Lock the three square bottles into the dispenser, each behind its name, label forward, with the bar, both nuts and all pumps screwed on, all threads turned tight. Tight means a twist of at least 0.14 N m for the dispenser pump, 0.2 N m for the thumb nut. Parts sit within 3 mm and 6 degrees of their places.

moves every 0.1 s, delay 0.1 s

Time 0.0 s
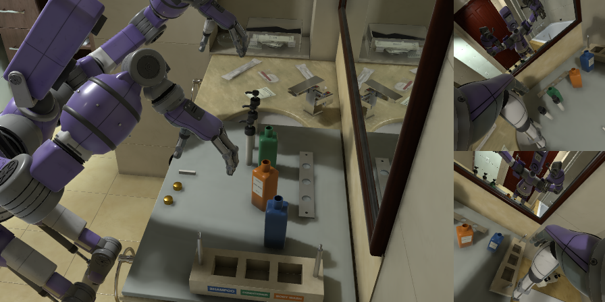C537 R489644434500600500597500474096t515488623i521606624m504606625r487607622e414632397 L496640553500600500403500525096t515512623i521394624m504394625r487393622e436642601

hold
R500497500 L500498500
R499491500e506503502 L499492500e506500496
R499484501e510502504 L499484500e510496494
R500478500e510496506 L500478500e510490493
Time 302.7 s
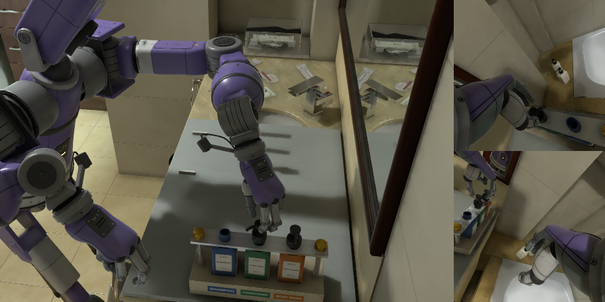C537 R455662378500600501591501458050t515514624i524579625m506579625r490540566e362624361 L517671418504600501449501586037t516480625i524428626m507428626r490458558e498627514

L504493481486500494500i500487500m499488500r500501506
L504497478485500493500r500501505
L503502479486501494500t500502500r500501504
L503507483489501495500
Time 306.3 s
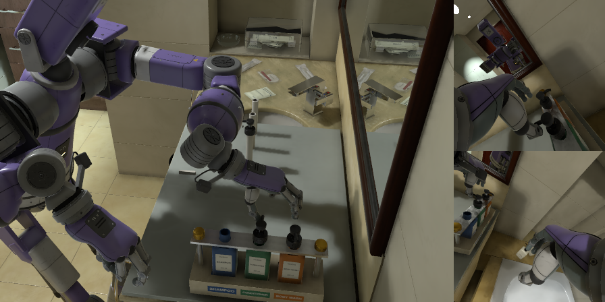C537 R455662378500600501591501458050t515514624i524579625m506579625r490540566e363625361 L528676426529596498404529506065t515495624i524415626m506416626r490460566e496637504

L515500488500491500500t499495500
L509500484500491499500t500494500
L502500482500491499500t502495500
L497499482500492500500
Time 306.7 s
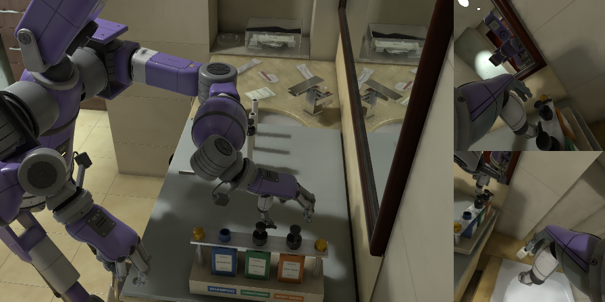C537 R455662378500600501591501458050t515514624i524579625m506579625r490540566e363625361 L532676420529596503405529493060t511491624i524415626m506416626r490460566e492637493

L496492488500495500500t504497501
L496485495500498500500
L492486502499499504500t502501501
L485494505498500510500t500502500e503494504
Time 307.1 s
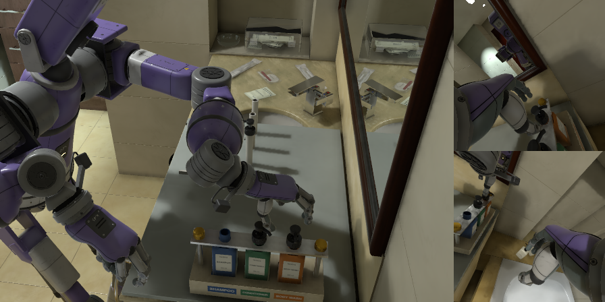C537 R455662378500600501591501458050t515514624i524579625m506579625r490540566e363625361 L530671417526596503404527488058t515488625i524415626m506416626r490460566e490635489

L479501506498500514500e504497507
L476504506498500516500e504501508
L479505505499500514500t500501500e503500506
L484503504499500511500e502495505
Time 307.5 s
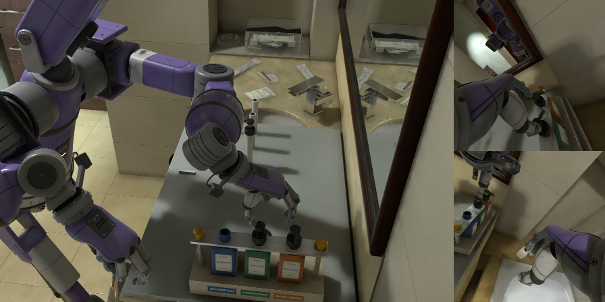C537 R455662378500600501591501458050t515514624i524579625m506579625r490540566e363625361 L520672420506600501401506488059t515490625i524415626m506416626r490460566e492635492

L490502502500500507500e501495503
L496501501500500503500
L499501500
hold
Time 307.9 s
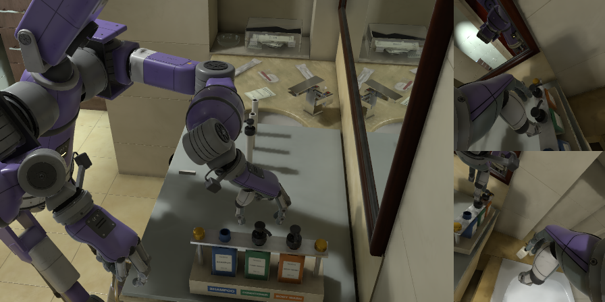C537 R455662378500600501591501458050t515514624i524579625m506579625r490540566e363625361 L517673420500600500401500488060t515491625i524415626m506416626r490460566e492633493

hold
L500507500t500498500i500502500m500503500
L500515500t500496500i500504500m500505500
L500523500500501500500m500505500
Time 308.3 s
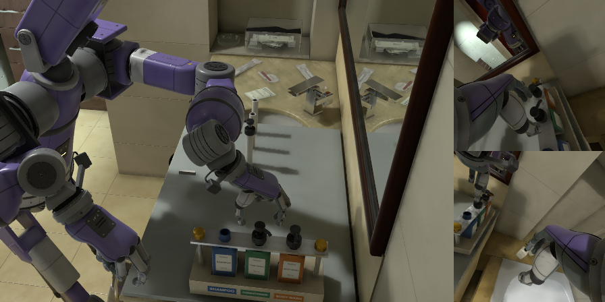C537 R455662378500600501591501458050t515514624i524579625m506579625r490540566e363625361 L517676420500600500401500488056t515489625i524417626m506419626r490460566e492635493

L499527501t500496500i500504500m500506500
L499523501t500496500i500505500m500506500
L499516500t500496500i500505500m500506500
L500508500t500496500i500506500m500506500
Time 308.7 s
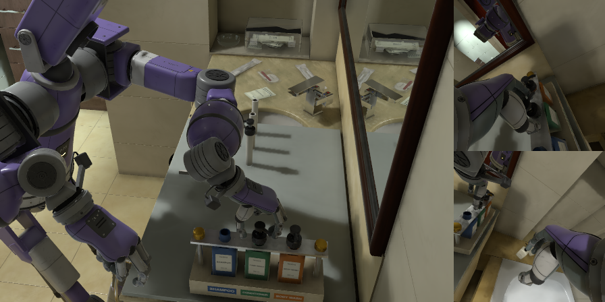C537 R455662378500600501591501458050t515514624i524579625m506579625r490540566e363625361 L517685421500600500401500489045t515484625i524423626m506426626r490460566e492641493

L500503500t500496500i500506500m500506500
Lt500496500i500507500m500506500
Lt500495500i500507500m500506500
Lt500495500i500507500m500506500
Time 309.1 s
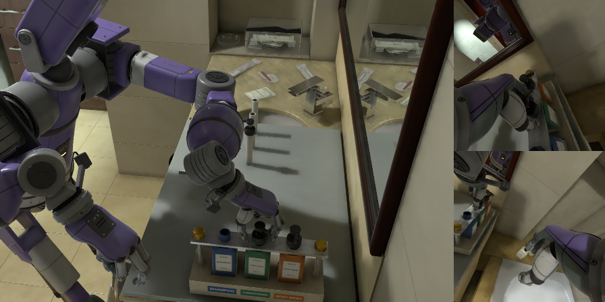C537 R455662378500600501591501458050t515514624i524579625m506579625r490540566e363625361 L517686421500600500401500489033t515480625i524431626m506433626r490460566e492641493

Lt500495500i500507500m500506500
Lt500495499i500502499m500501499
L499500500500502500500t500494500
L499500500500508500500t500490498i499507498m500507497r500500499
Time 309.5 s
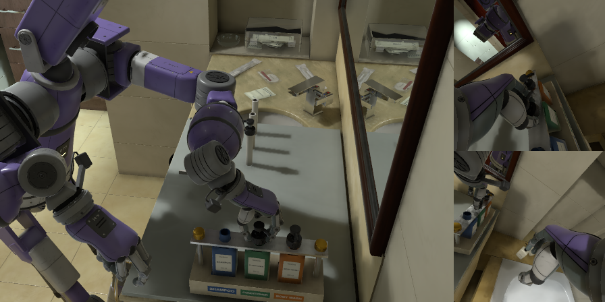C537 R455662378500600501591501458050t515514624i524579625m506579625r490540566e363625361 L517686421500600500401500490027t515476625i524433626m506434626r490460566e492641494

L500500500499514500500t501481495i498514497m500513496r500500497e506496514
L500500500499517500500t502474491i497518495m499517494
L499500500500518500500r500500497
L499500500500517501500m499514494r500500497
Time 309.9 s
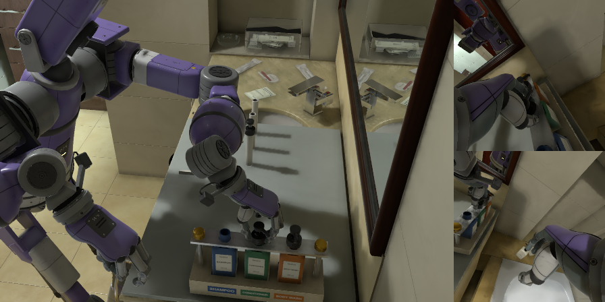C537 R455662378500600501591501458050t515514624i524579625m506579625r490540566e363625361 L517686421500600500401500513023t516474624i524435626m505437626r490460563e495640500

L499499500500517501500
L499499500500517500500r500500497
L499500500500517500500
L499500500500518500500t500474491r500499497
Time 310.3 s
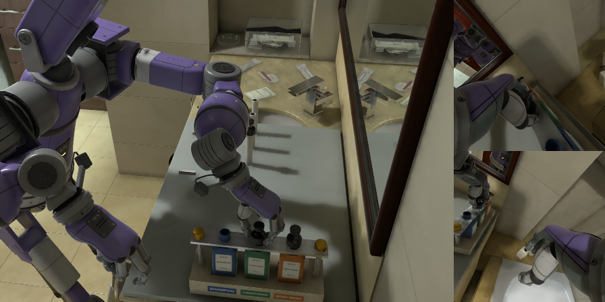C537 R455662378500600501591501458050t515514624i524579625m506579625r490540566e363625361 L517686421500600500407500536023t517474624i524435626m505437626r490460560e496641506

L499499500500518501500
L499499500500518501500e503498514
L499499500499518500500t499475491r500499498
L499499500499517500500
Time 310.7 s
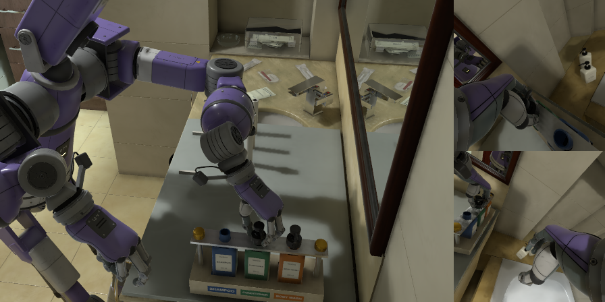C537 R455662378500600501591501458050t515514624i524579625m506579625r490540566e363625361 L517686420500600500420500559023t517474624i524435626m505437626r490458557e498640511

L499499500500517500500
L499499500500517501500
L499499500500517501500
L499499500500517500500t496475491r500499500
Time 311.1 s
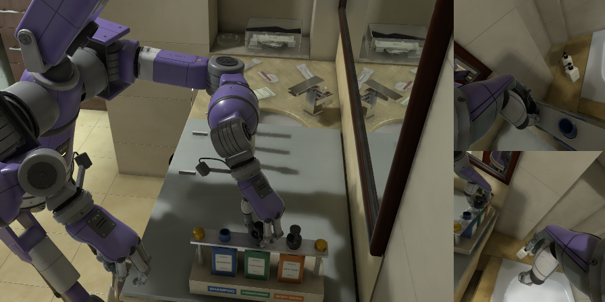C537 R455662378500600501591501458050t515514624i524579625m506579625r490540566e363625361 L517686420500600500436500577022t519473624i523434626m505438626r490458556e498641515

L498499500500516500500
L498499500500510500500
L498499500499504501500t494475491i498517494m501512494
Le500498502
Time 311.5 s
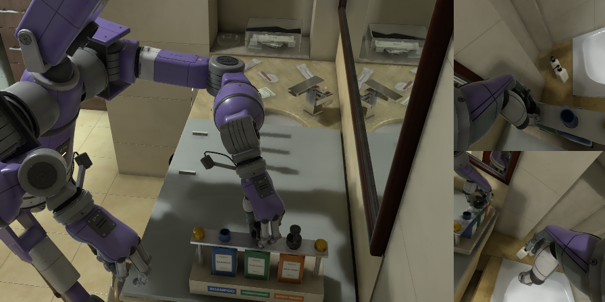C537 R455662378500600501591501458050t515514624i524579625m506579625r490540566e363625361 L517686420500600500448500585022t519473624i523434626m505438625r490457556e498642517

Lt493475491
hold
L499500500500500500500
Lt492475491m500512495
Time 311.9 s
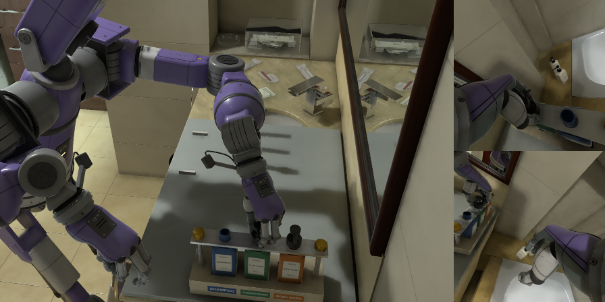C537 R455662378500600501591501458050t515514624i524579625m506579625r490540566e363624361 L517686420500600499448501585022t518474624i523434626m506438625r490457556e498641517

hold
hold
L500500500500500500500
hold
Lt492475491i499516495
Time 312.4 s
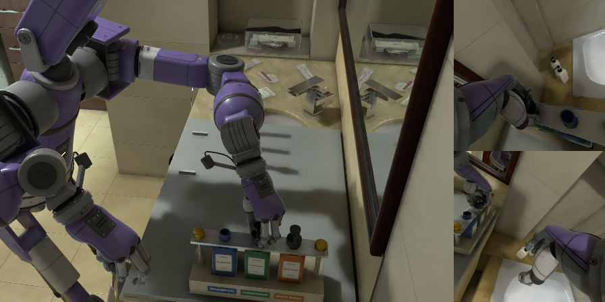C537 R455662378500600501591501458050t515514624i524579625m506579625r490540566e362624361 L517686420500600499447501585022t517474624i523435626m505438625r490457556e498641517

hold
Lt494476492
L499499500t496488497i498507498m501506498
L498499501501502500500t501500500i499499500m500501500
